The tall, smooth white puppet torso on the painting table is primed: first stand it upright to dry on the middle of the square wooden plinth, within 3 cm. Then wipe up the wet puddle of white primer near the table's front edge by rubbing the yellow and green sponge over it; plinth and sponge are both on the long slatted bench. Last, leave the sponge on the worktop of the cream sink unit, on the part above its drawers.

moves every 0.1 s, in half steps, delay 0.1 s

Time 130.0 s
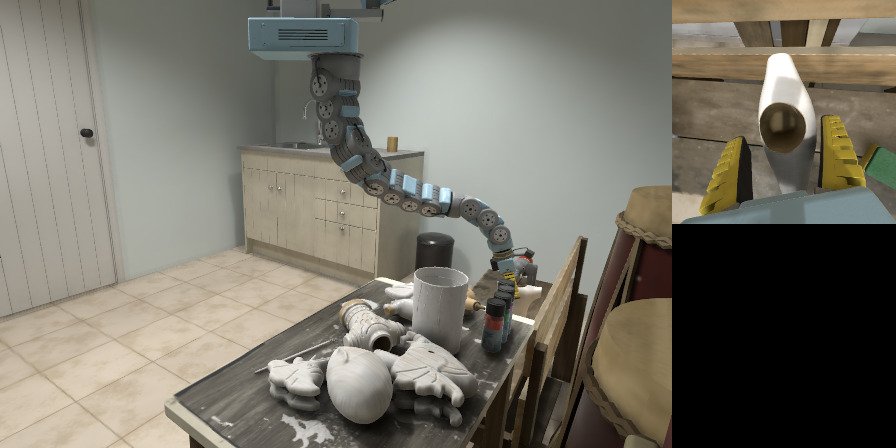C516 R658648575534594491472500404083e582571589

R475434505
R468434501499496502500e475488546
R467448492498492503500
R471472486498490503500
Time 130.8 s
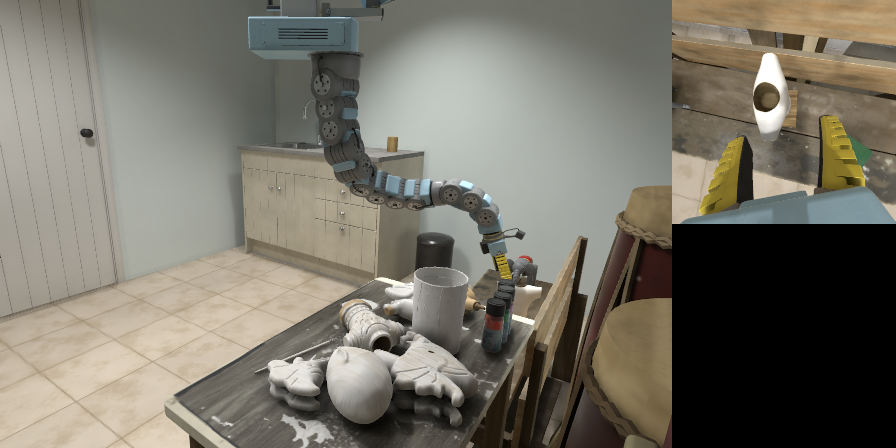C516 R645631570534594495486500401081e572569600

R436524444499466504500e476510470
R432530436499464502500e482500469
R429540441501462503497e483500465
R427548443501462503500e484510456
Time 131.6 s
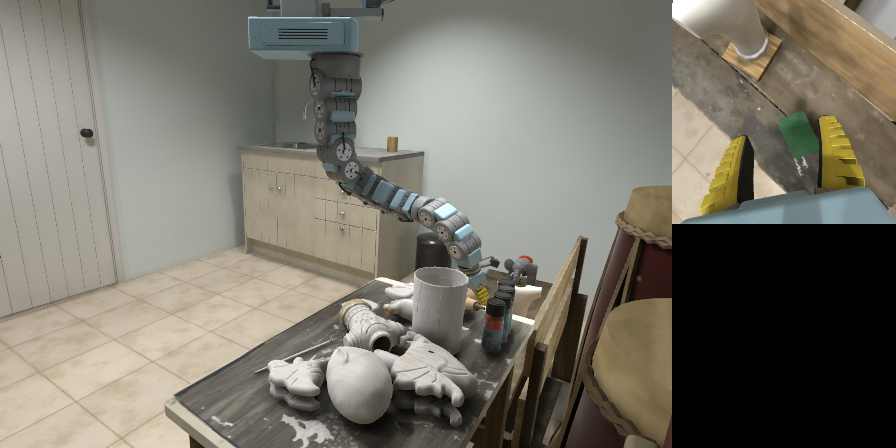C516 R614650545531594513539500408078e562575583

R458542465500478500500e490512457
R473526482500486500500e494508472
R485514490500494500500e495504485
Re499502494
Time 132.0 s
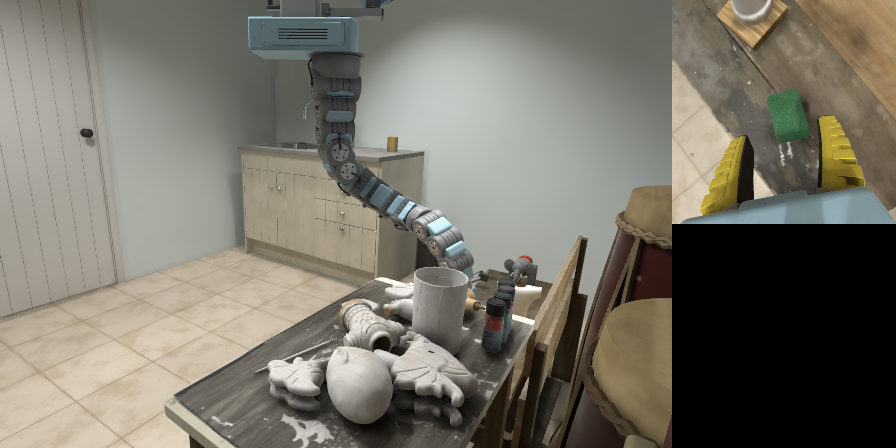C516 R606658539529594517552500414078e559579574

hold
hold
hold
R502510501
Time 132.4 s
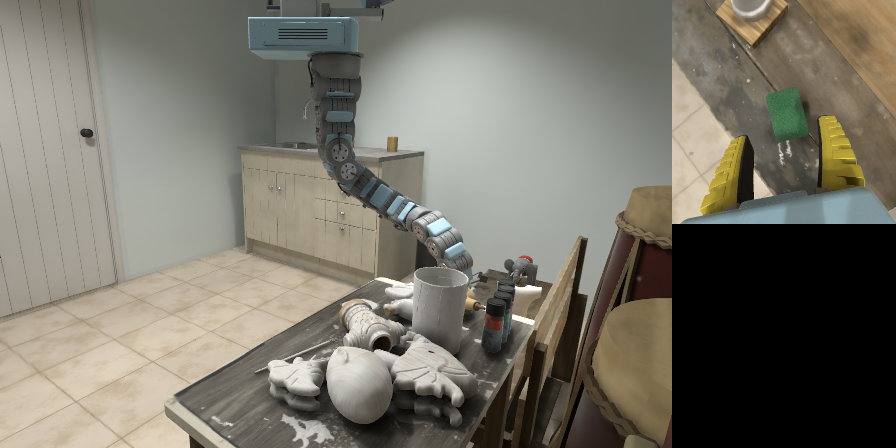C516 R606658538529594517552500415078e559579573

R506522502e504502491
R512538503e508502481
R518552502500502500500e504508472
R518556505e500512467
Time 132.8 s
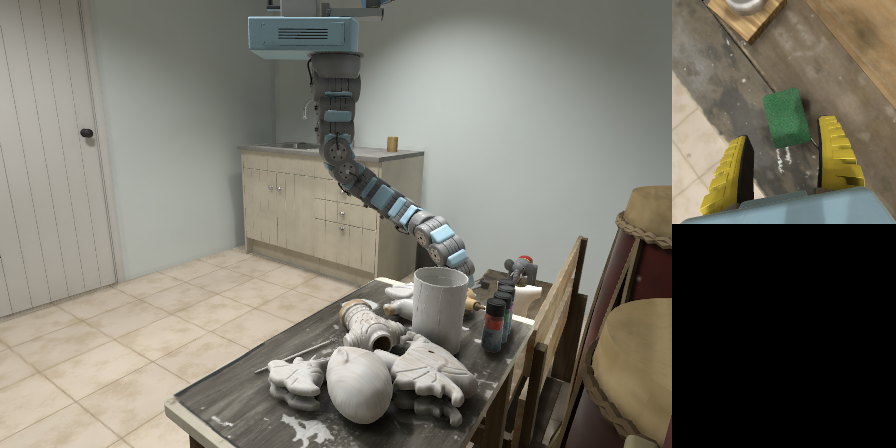C516 R608665539528594518552501414078e559580571

R518550502499502497500e496514466
R515538503
R512528503
R511524505
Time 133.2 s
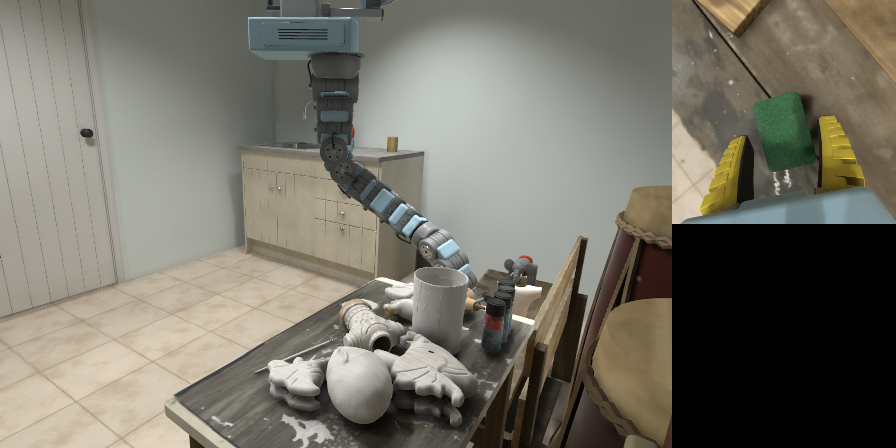C516 R611676540528594517551501414078e559583563

R506518502
R503510499
hold
R501500503
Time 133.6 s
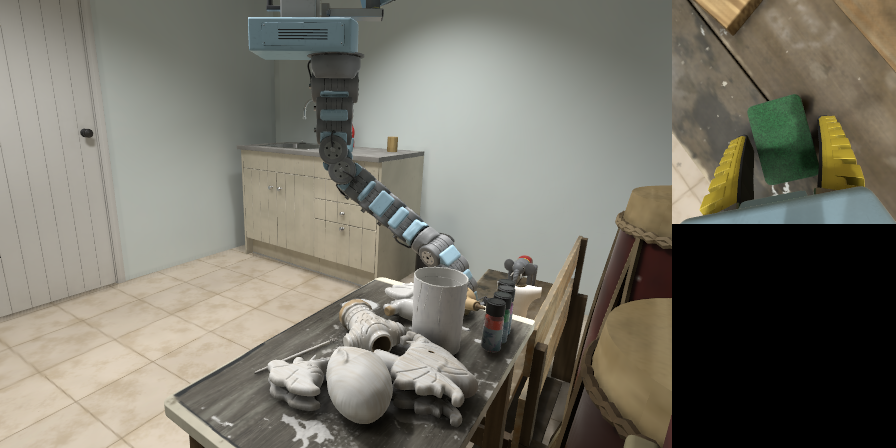C516 R612679540529594517551500414078e557585558

R501500503500500500461
hold
hold
hold
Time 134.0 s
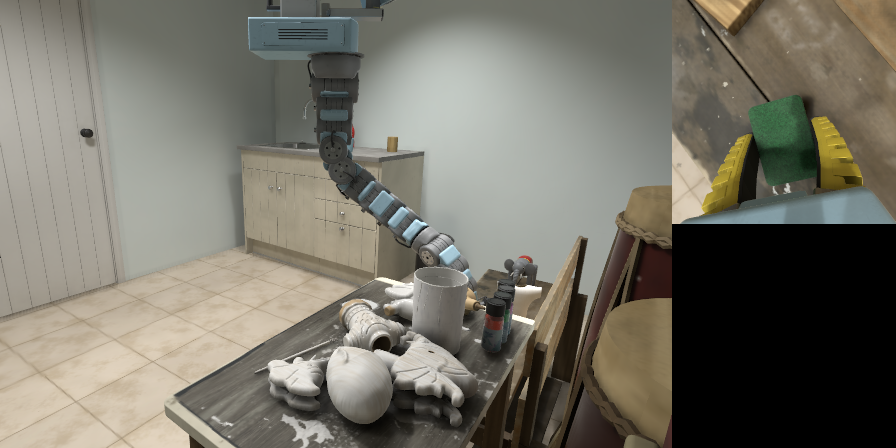C516 R613679541529594517551500414057e557585559

hold
hold
hold
R500502500500500500496
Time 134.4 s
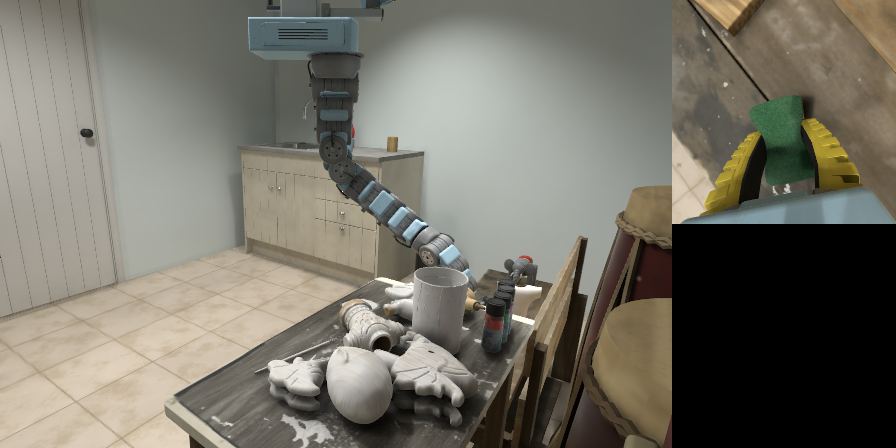C516 R613679541529594517551500414043e557585559

hold
hold
R499500502
hold
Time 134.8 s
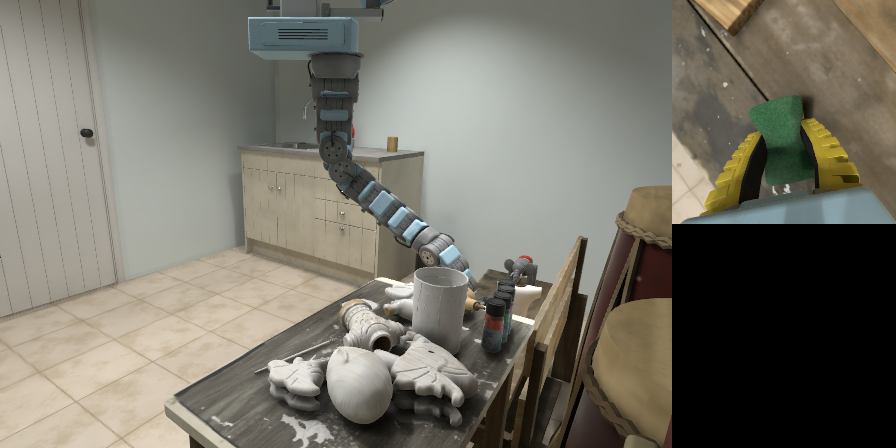C516 R613679540529594517551500414042e557585558

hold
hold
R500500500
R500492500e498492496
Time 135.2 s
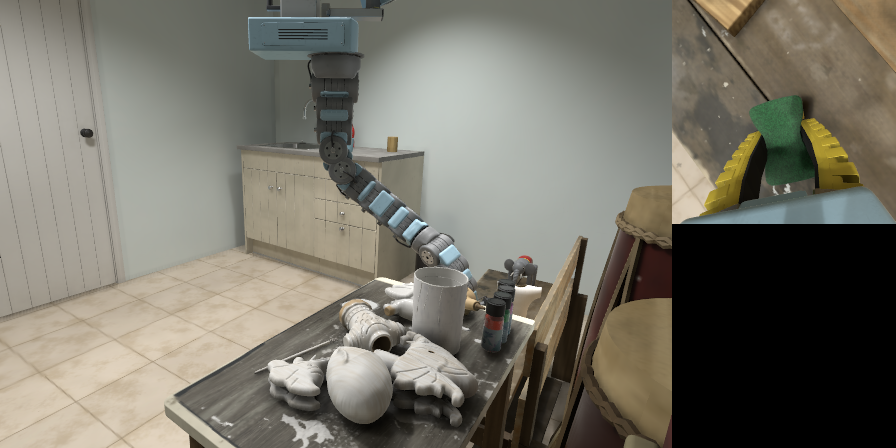C516 R613679541529594517551500414042e557585559

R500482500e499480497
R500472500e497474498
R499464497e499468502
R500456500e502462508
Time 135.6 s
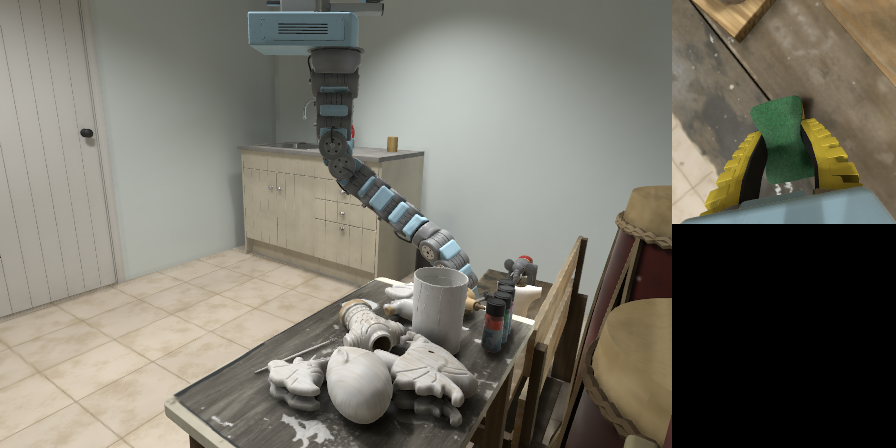C516 R613674541529594517551500414044e558581559

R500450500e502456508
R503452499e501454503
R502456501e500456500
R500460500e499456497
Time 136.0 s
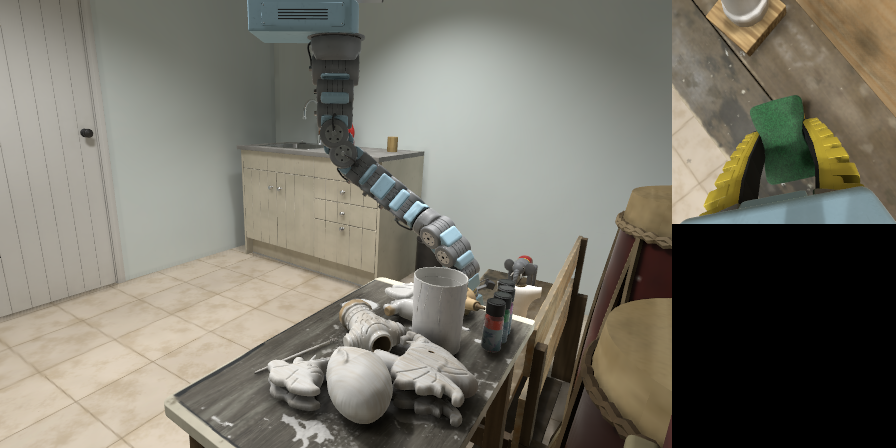C516 R613663541529594517551500414048e558571561

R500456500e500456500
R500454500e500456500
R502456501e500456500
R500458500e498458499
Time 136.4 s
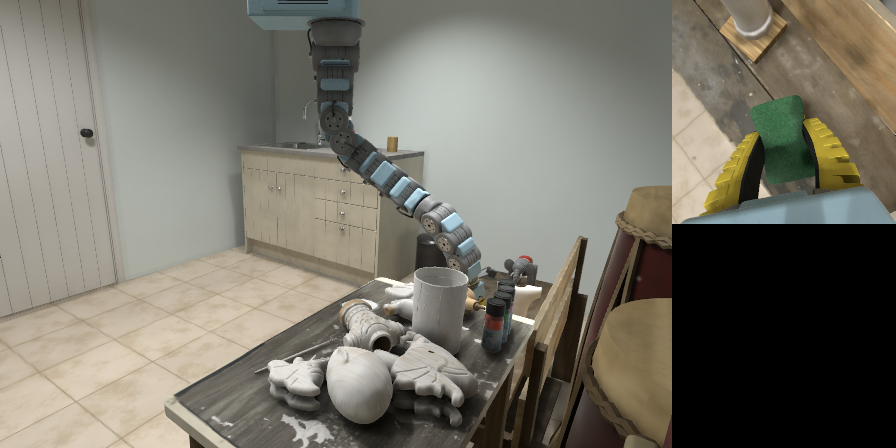C516 R613653541529594517551500414048e558561561

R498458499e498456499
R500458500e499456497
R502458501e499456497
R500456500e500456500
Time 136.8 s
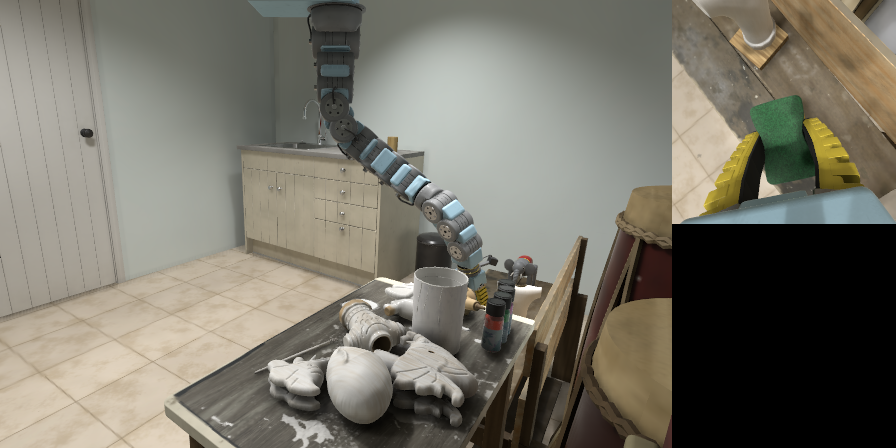C516 R612644541529594517551500414048e558552561

R500454500e501456503
R500456500e500456500
R500456500e501454498
R500460500e499458497
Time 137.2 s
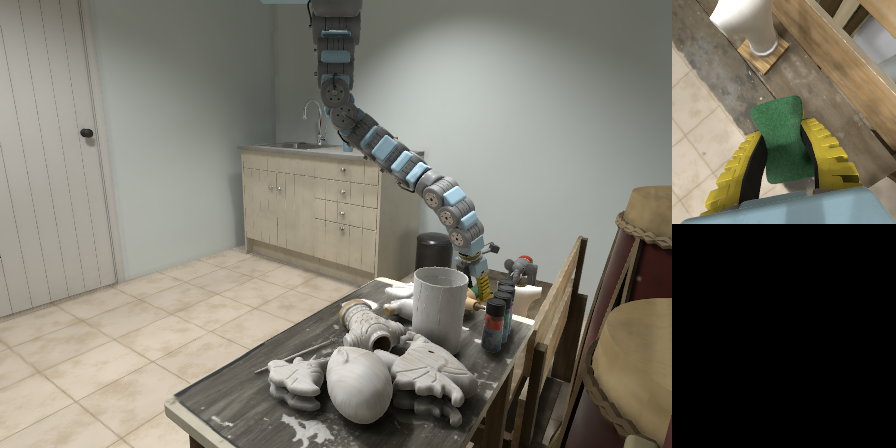C516 R612634541529594517551500414042e558542561

R502458501e498460499
R499460497e498458496
R500466500e494460487
R500476500e494470487
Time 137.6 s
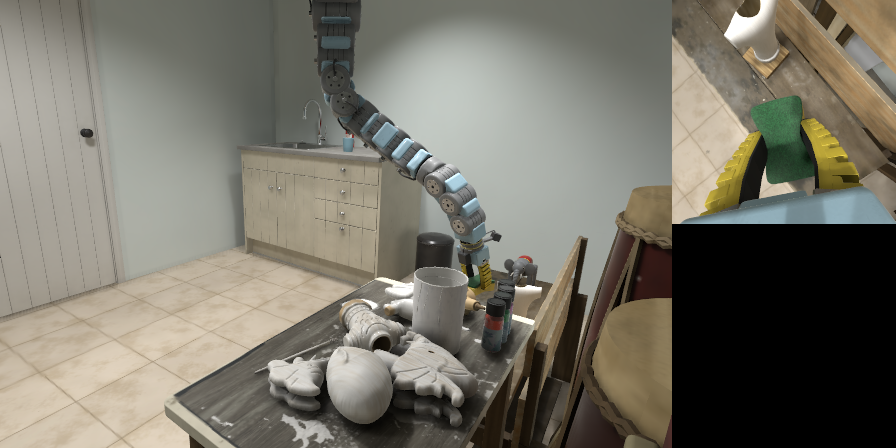C516 R613626541529594517551500414042e558532560

R498486499e496486495
Re499496502
hold
hold
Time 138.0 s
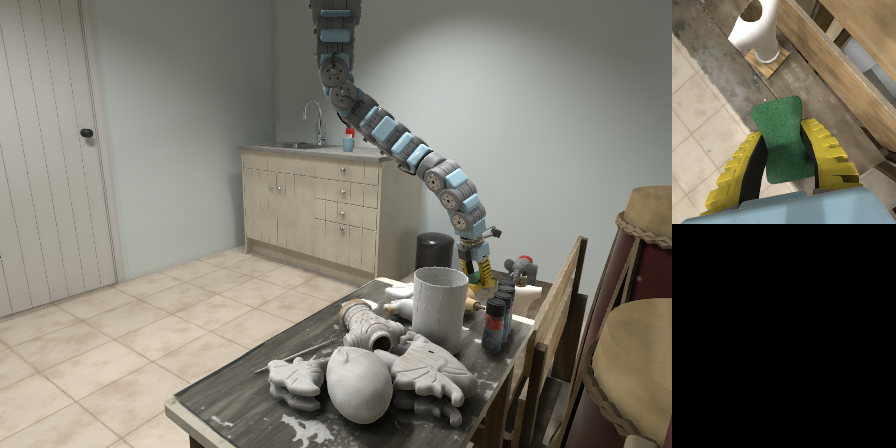C516 R612623541529594517551500414042e557528558

hold
R494494494501502498500
R488488482500506500500
R474478466500512500500
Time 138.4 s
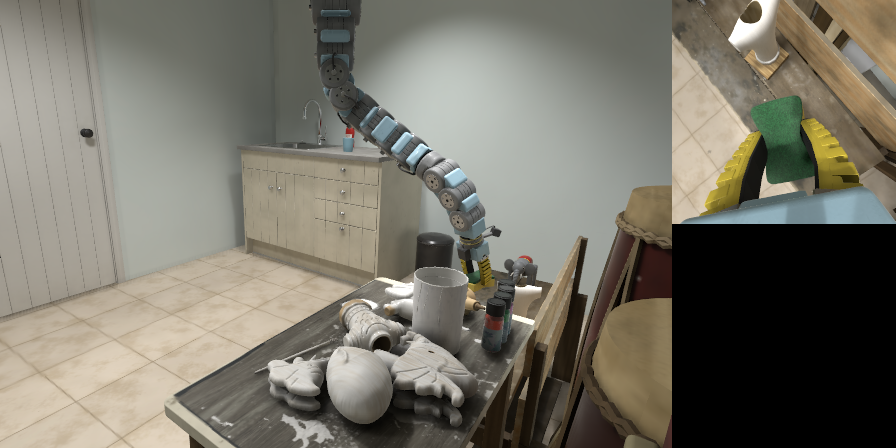C516 R611622540530594517550500413042e557528559

R465468451500516500500
R450462441499520502500
R443456429499524502500
R443456427499526502500
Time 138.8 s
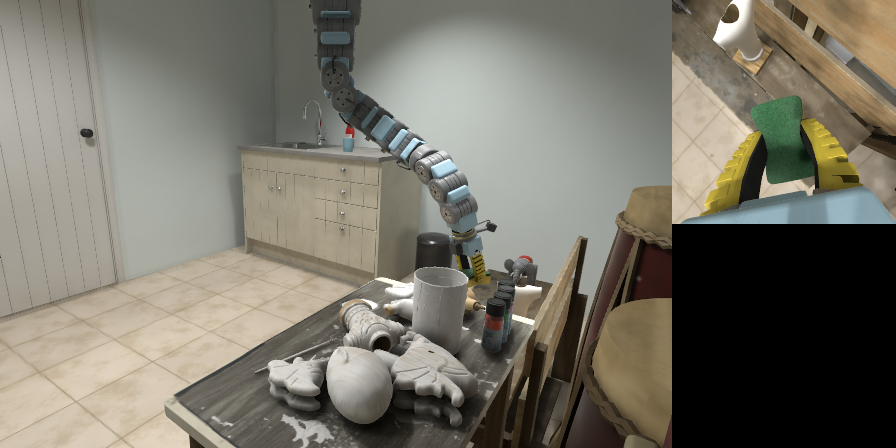C516 R602614528532594513537500407042e557526563

R444456425499524502500
R443454427501524503500
R439454424501526503500
R438456426501526503500
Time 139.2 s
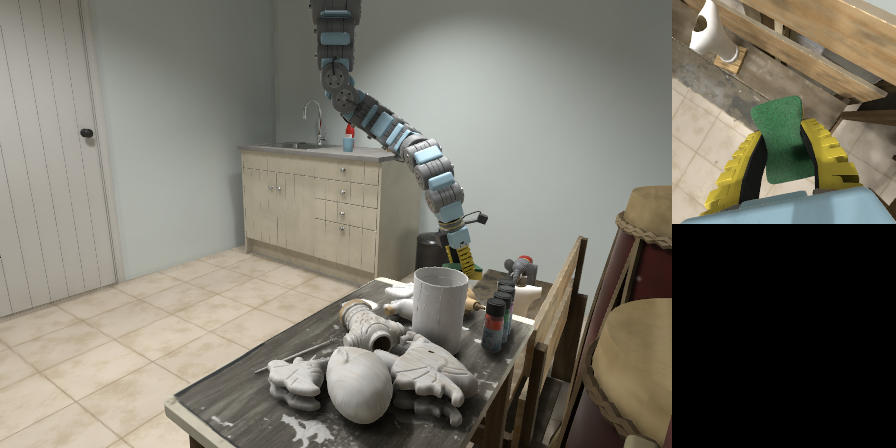C516 R589604512534594506519500402042e554521560

R436460427501526503500
R433462427499528502500
R429466430500530500500
R425472436502532501500
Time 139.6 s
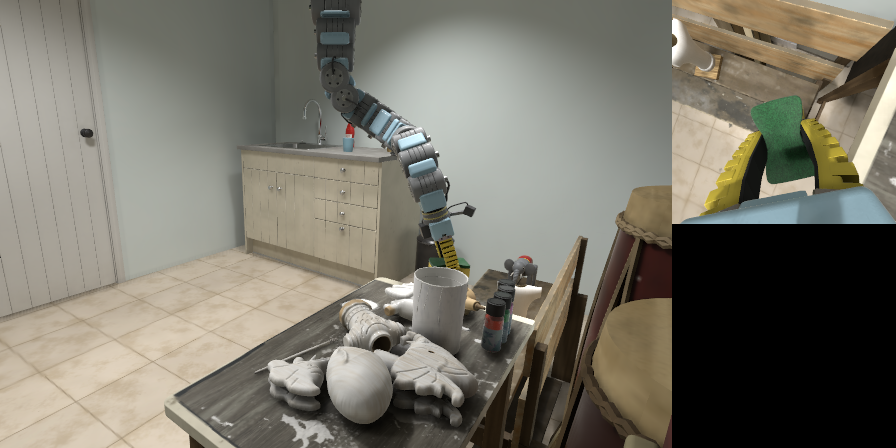C516 R575595496534594499497500400042e550518553

R421474434501532503500
R419478437500534500500
R416482442500534500500
R414486446500534500500
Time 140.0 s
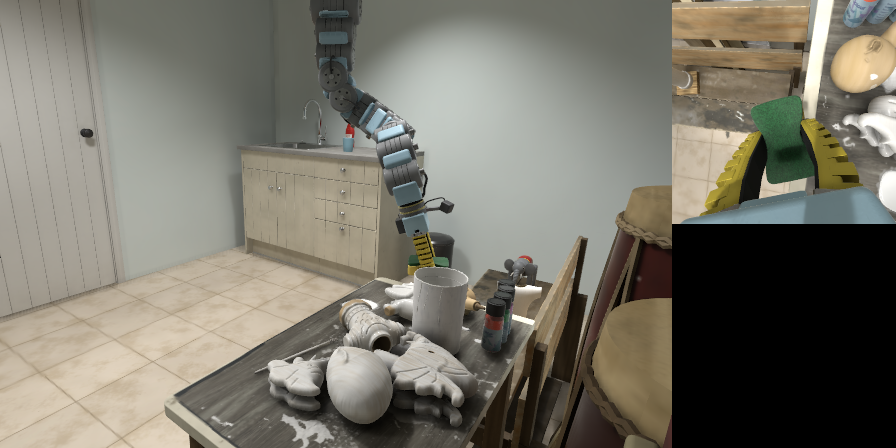C516 R557589482533594490472500404042e544516545

R415488444500536500500
R414488446501536503500
R412486445501534503500e465484458
R413484443499534502500e462484456
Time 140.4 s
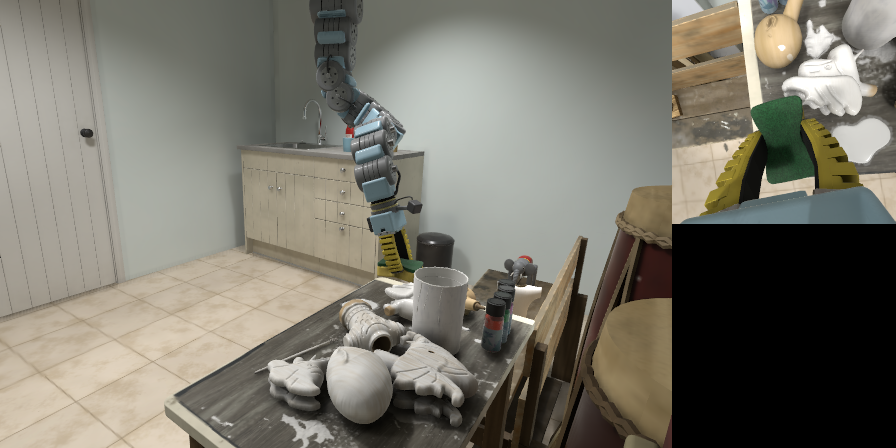C516 R538586470529594482447500415042e535516537

R413484443498536499500
R413490443500534500500
R417498441499530502500
R439514441497522501500
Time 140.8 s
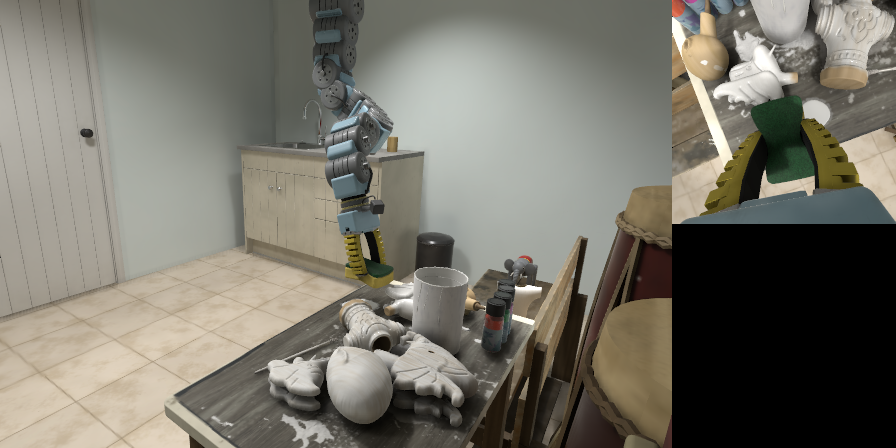C516 R518584457523594476427500432042e525514527

R457526448498514499500
R477526466
R492516480
R498508492
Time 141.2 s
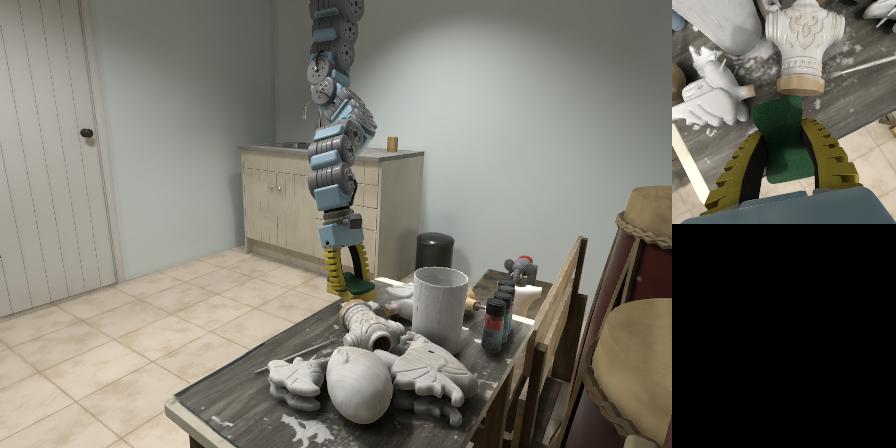C516 R510589447521594474421500439042e513515518

hold
R503502502500500500500
hold
hold
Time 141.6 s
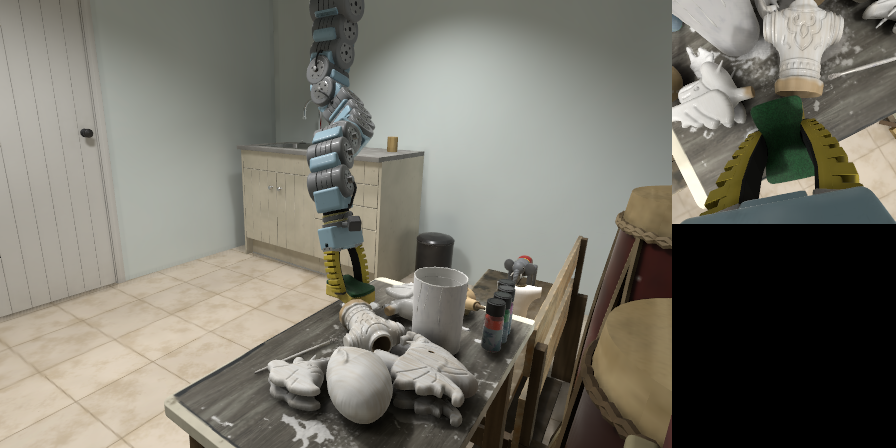C516 R510590446521594473421500439042e511516517

R501512503
R502524501
R500534500
R500538500
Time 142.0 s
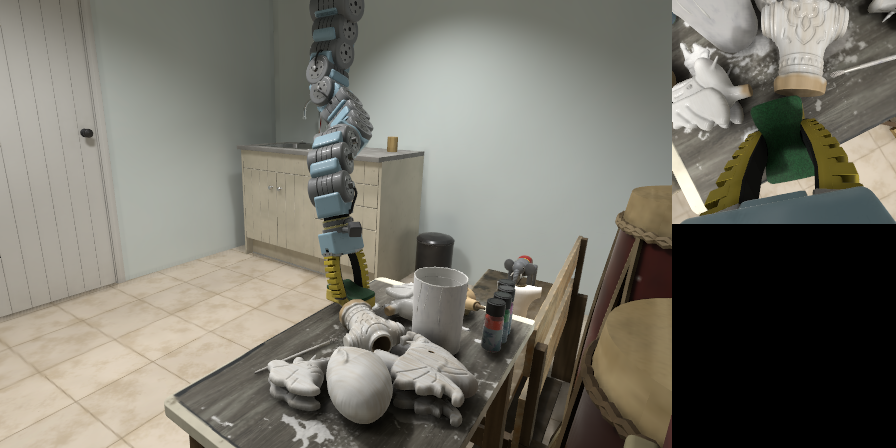C516 R510593446521594473421500439042e510517517

R499532502
R502520501
R502508504
R508504510
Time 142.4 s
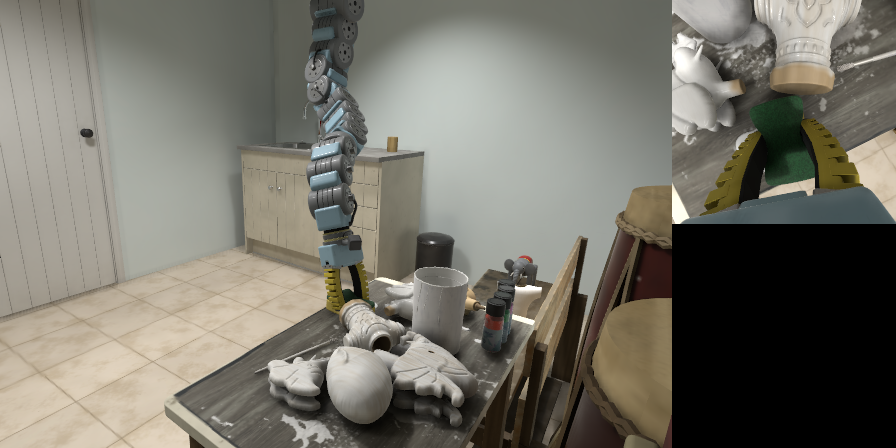C516 R510599446521594473421500439042e507520517

R511502512
R511502512
R510504514
R512504515
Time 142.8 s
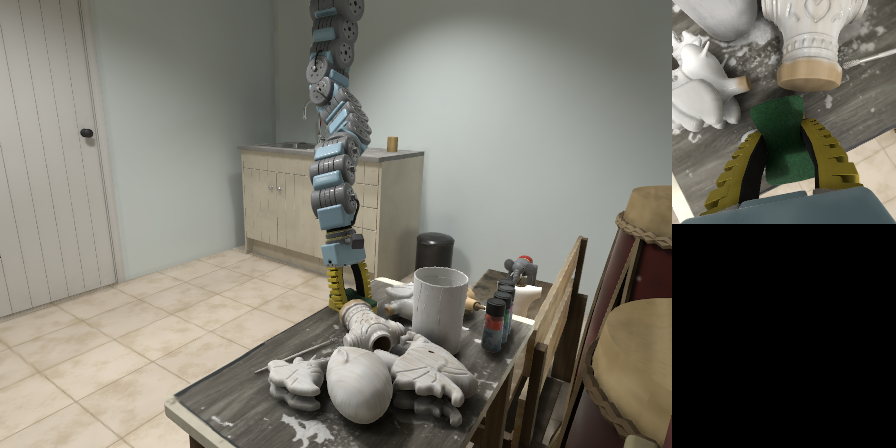C516 R512599448521594473421500439042e510520519

R512504515
R510502514
R508502513
R507502514
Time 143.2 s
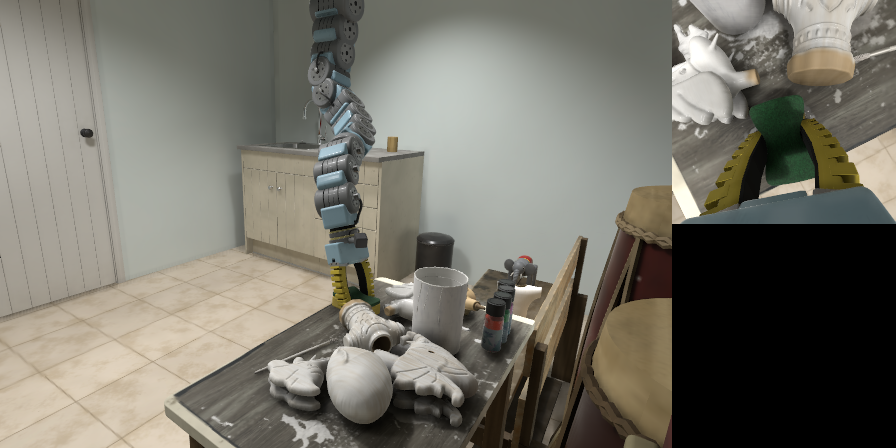C516 R514600451521594473421500439042e513521521

R507500514
R509502515
R511504517
R511502517
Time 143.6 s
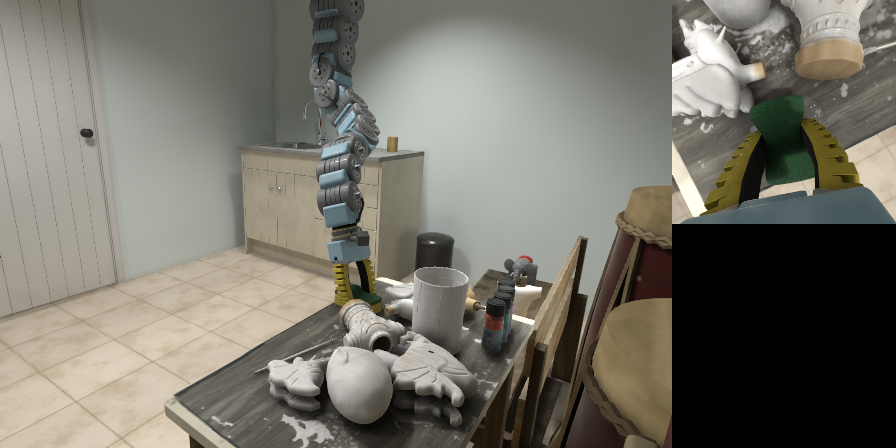C516 R515599454521594473421500439042e516521524

R509502515
R507502512
R507500512
R509500515
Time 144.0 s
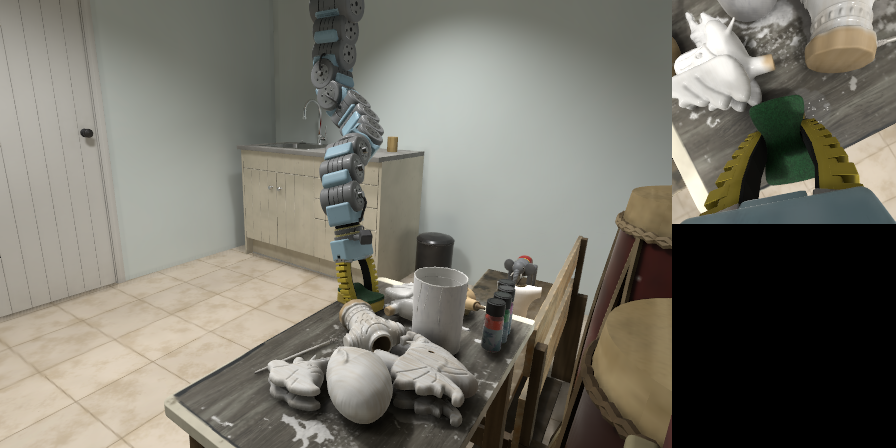C516 R516600457521594473421500439042e519521526

R509502515
R509504515
R509504515
R511504517
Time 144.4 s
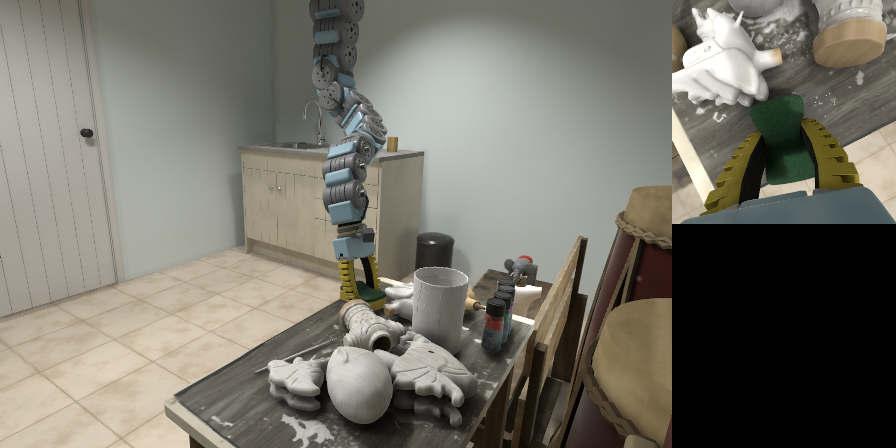C516 R518599459521594473421500439042e521521529

R512502515
R510502514
R507500514
R507498514
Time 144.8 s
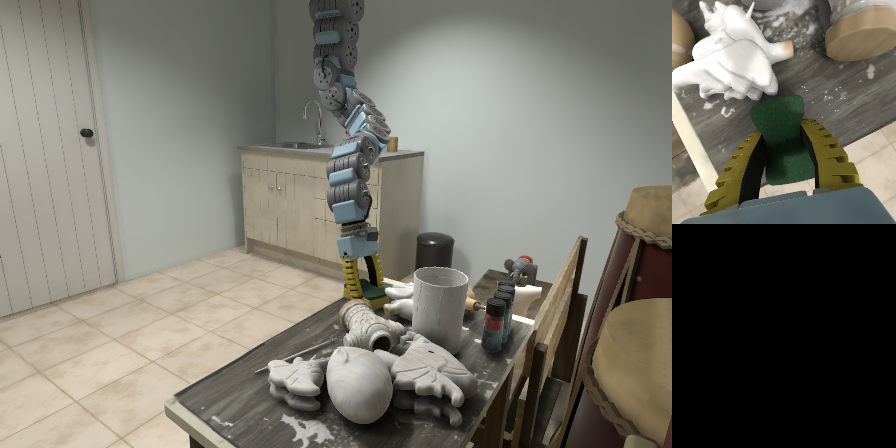C516 R520599462521594473421500439042e524522531

R510488511
R509480508
R513484516
R518496524
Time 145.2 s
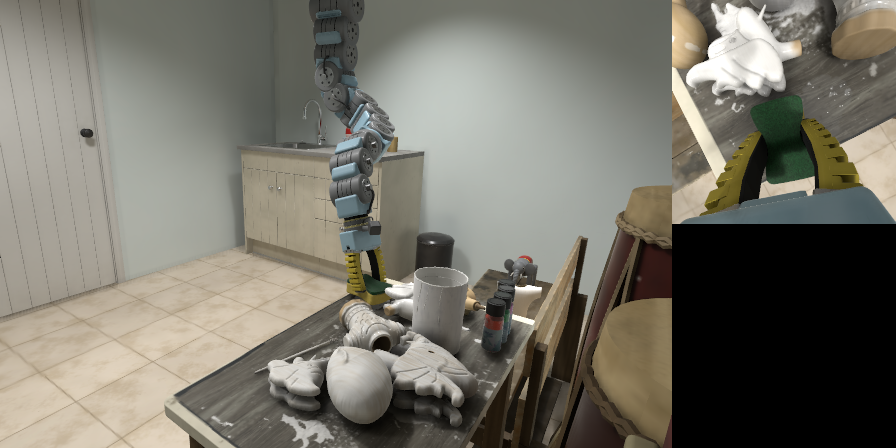C516 R522596465521594473421500439042e527520534

R518510524
R510516514
R504516505
R500512500
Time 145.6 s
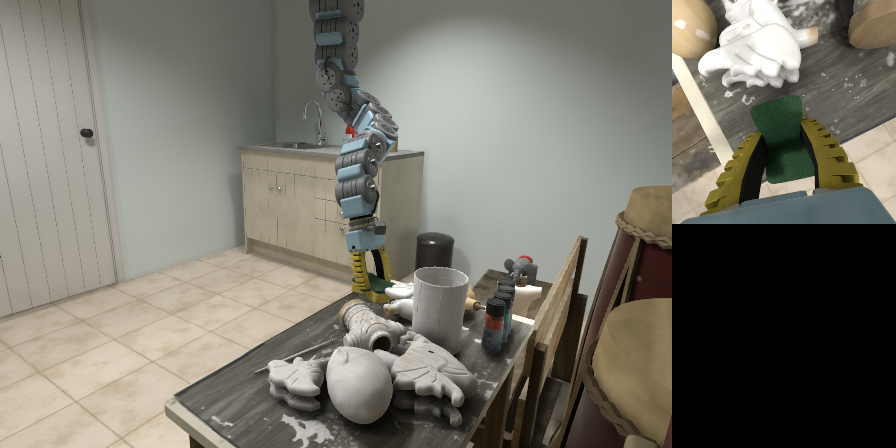C516 R525598469521594473421500439042e531520538

R500506500
hold
hold
hold
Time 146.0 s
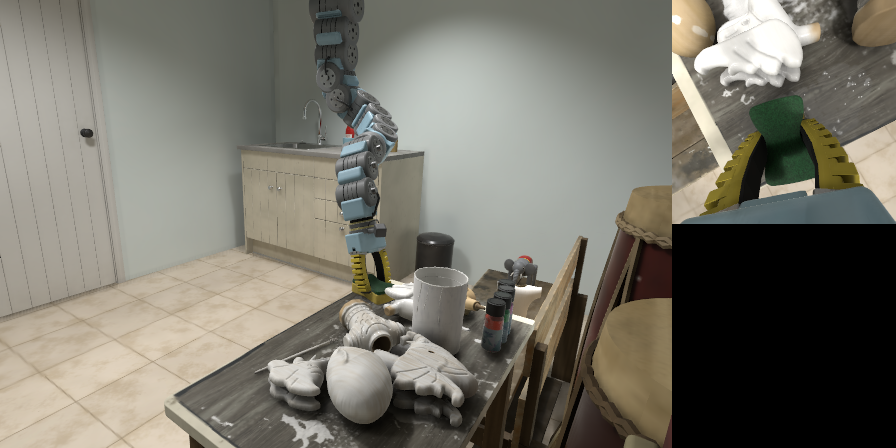C516 R525599469521594473421500439042e531521538

hold
hold
hold
R491502492
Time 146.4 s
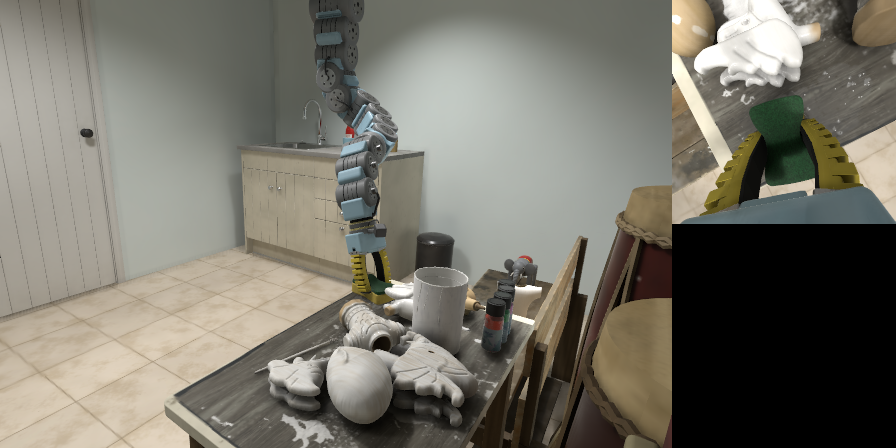C516 R525599469521594473421500439042e531521538

R482502481
R468500465
R460500452
R456500447
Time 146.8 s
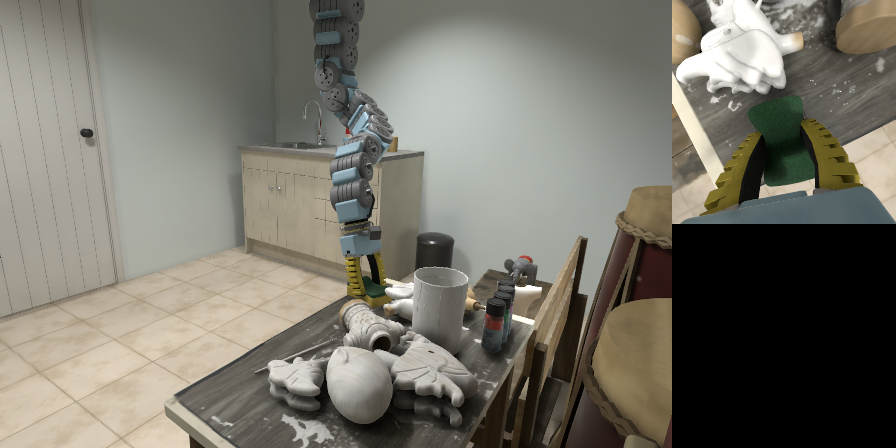C516 R520600464520594474421500439042e526521534

R451500447
R450500448
R455498449
R464500460
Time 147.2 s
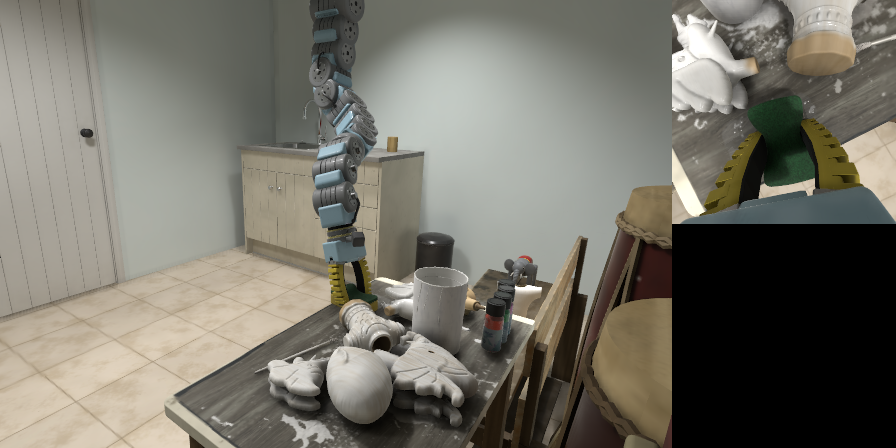C516 R511600452520594474421500439041e514521523

R477500473
R504502491
R527500503
R536502526
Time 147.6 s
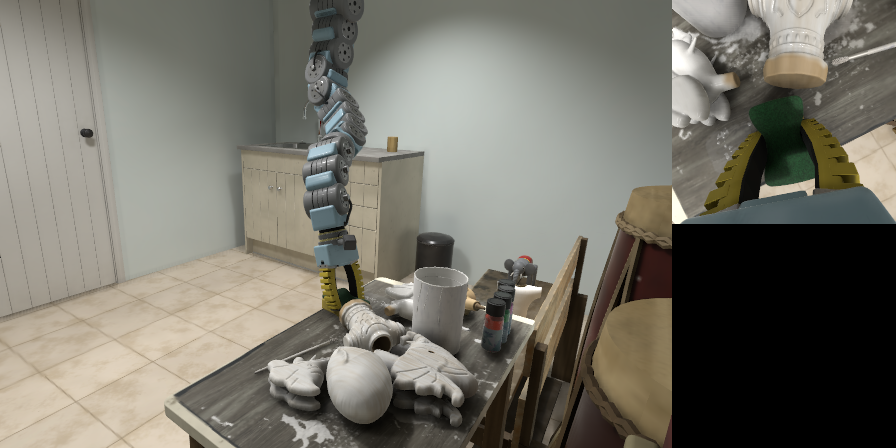C516 R508599447521594473421500439042e506520518

R536502547
R535504559
R541504558
R542502556
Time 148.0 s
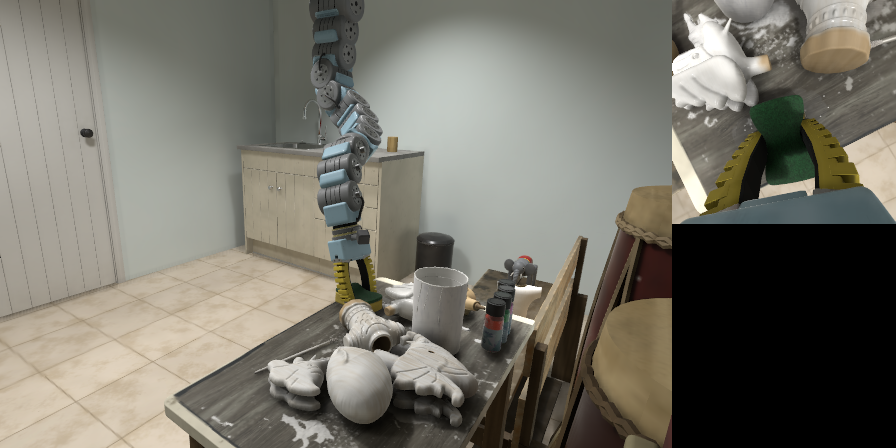C516 R516599457521594473421500439042e517521526

R545504558
R542504556
R540504552
R526502534
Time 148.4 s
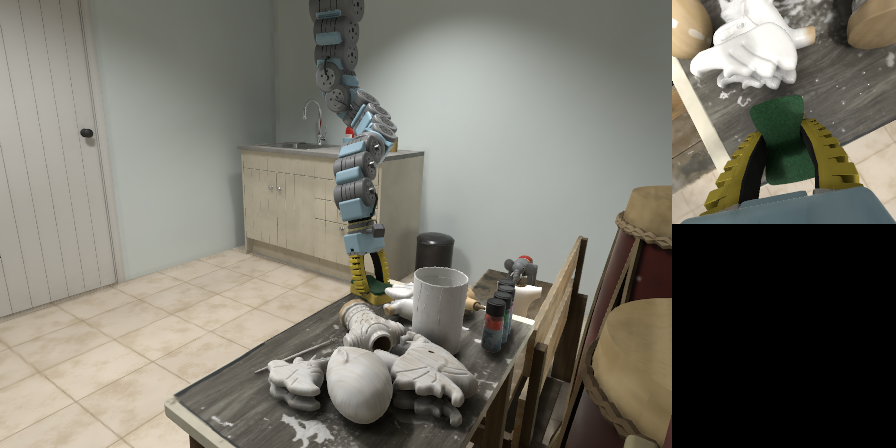C516 R525599469521594473421500439042e530521537

hold
R488502485
R470502466
R456500450
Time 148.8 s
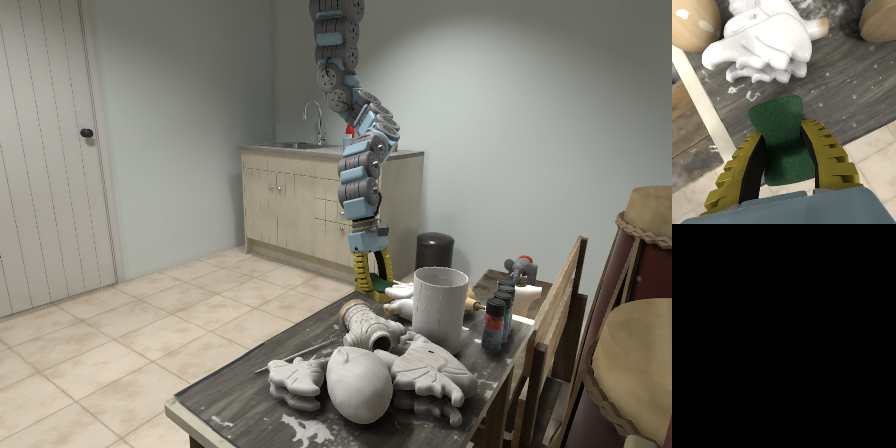C516 R526600470521594473421500439042e532521539

R451500444
R452500445
R453500448
R451500447
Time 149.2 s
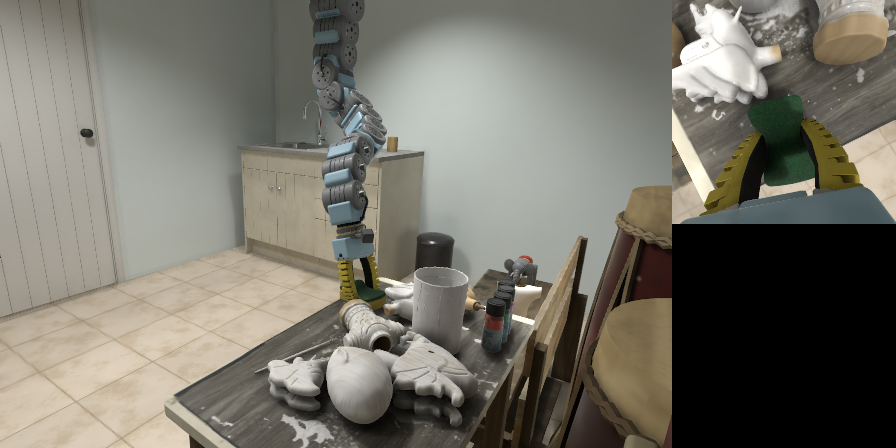C516 R516600458520594474421500439042e521522529

R455498449
R462498456
R476500470
R503500488
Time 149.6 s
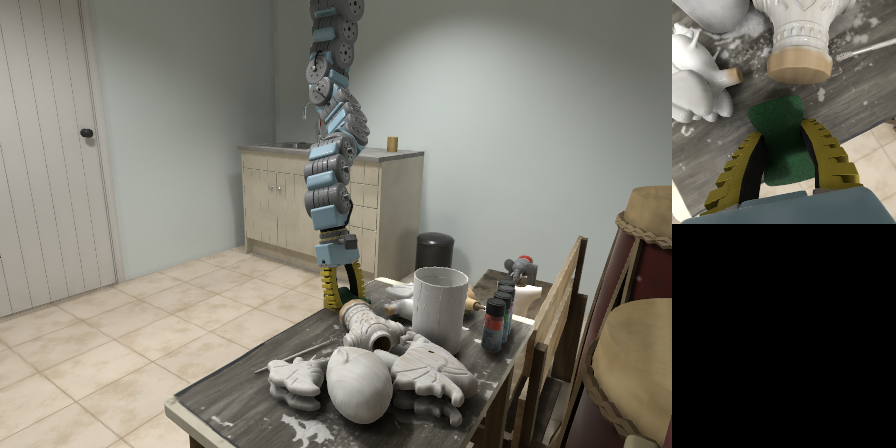C516 R507600448521594474421500439042e508521519

R526500505
R536502526
R534502546
R537502557
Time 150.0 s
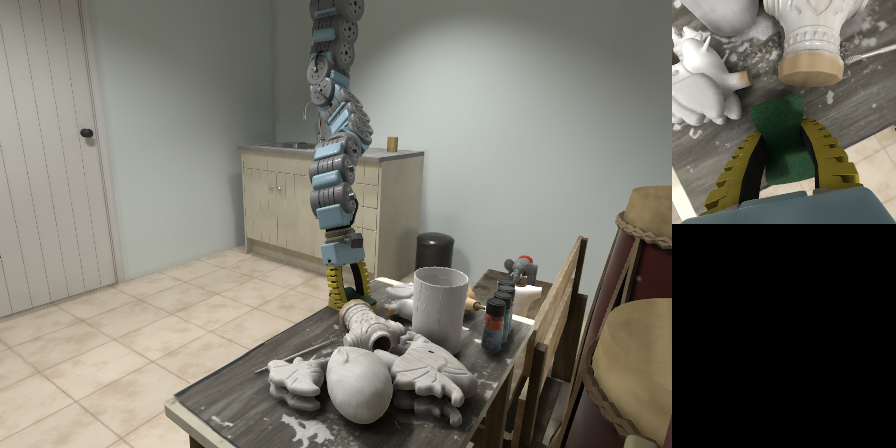C516 R512599451521594473421500439042e511521520

R539504557
R543502555
R545504558
R542504556
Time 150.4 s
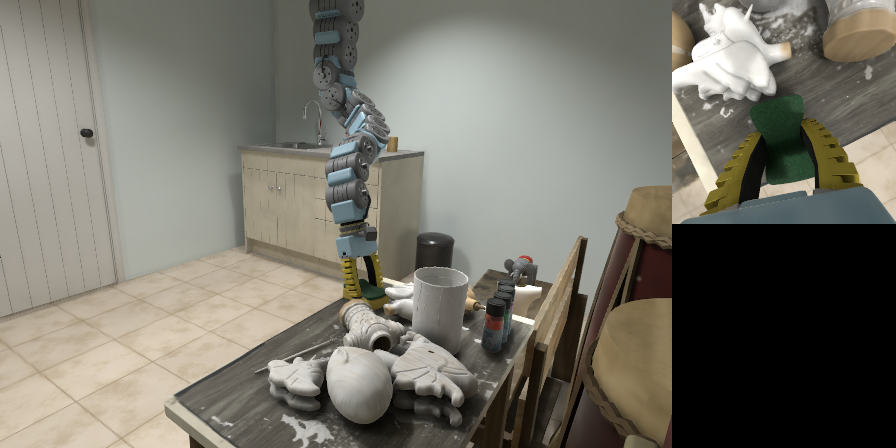C516 R520599463521594473421500439042e524521531

R541504553
R530502541
R520502528
R510502514
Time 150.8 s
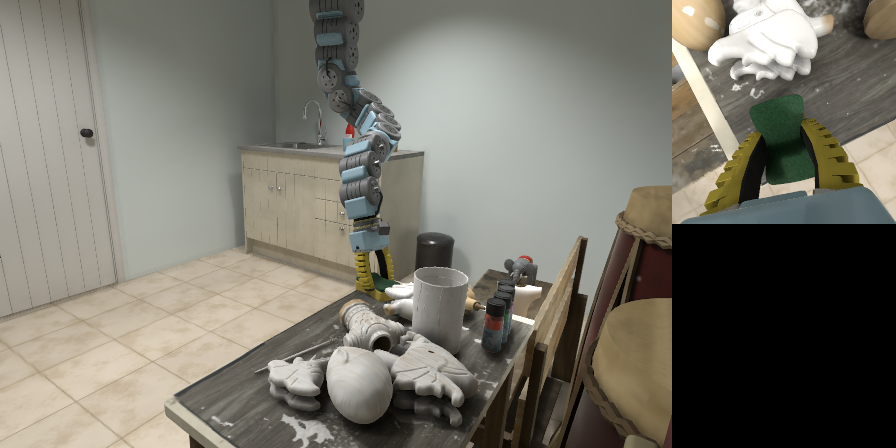C516 R528599473521594473421500439042e533520541

hold
R502502501
hold
hold
